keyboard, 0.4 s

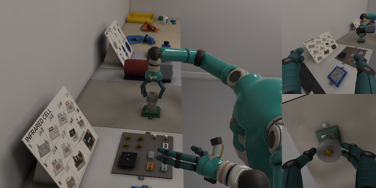R 87 758 1503, 0 100 0, -95 0 31, 64, tips 0 -41 146, 12 39 146, -12 39 147. L 130 555 738, -66 16 73, 74 29 60, 126, tips 0 75 145, 12 -74 147, -12 -74 147. Base. Camera 869, 1 45 89, 100 -3 0

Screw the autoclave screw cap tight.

R> s1 q45 x1
